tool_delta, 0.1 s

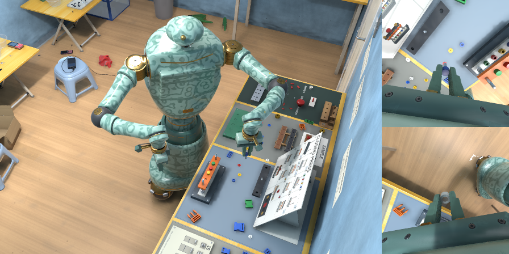R -128 1340 1018, 0 100 0, -34 0 94, 18. L 262 1322 1081, 0 100 1, -99 0 -11, 14. Base. Camera 1479, 1 73 68, 100 -1 0

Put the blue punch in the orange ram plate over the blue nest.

R500500500500500500482 L527548498500501500486 B500500500
